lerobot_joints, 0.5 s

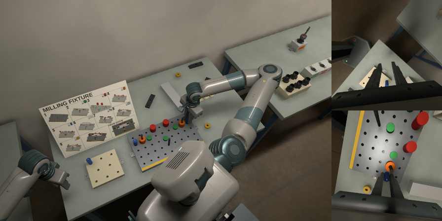R joints 110 79 -124 139 -98 78 -25, 374 -388 56, 0 0 -100, 100 -9 0, 21. L joints 85 61 -75 131 95 -99 15, 452 298 159, 0 0 -100, 82 57 0, 36. Torso joints 706. Base. Camera -5 166 1136, 39 -39 -83, -66 -75 4
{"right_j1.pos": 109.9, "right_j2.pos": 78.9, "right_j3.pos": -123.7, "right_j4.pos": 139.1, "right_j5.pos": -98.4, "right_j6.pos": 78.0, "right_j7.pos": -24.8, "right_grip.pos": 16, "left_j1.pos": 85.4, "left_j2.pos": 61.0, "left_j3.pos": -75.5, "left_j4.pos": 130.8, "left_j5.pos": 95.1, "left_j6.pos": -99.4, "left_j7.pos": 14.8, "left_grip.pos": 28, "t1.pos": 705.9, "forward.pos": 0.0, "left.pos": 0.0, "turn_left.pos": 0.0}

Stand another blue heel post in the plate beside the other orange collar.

{"right_j1.pos": 111.3, "right_j2.pos": 79.3, "right_j3.pos": -122.6, "right_j4.pos": 139.2, "right_j5.pos": -96.4, "right_j6.pos": 79.6, "right_j7.pos": -25.4, "right_grip.pos": 25, "left_j1.pos": 84.8, "left_j2.pos": 54.8, "left_j3.pos": -76.4, "left_j4.pos": 128.3, "left_j5.pos": 93.4, "left_j6.pos": -99.2, "left_j7.pos": 18.3, "left_grip.pos": 28, "t1.pos": 705.8, "forward.pos": 0.0, "left.pos": 0.2, "turn_left.pos": 0.0}
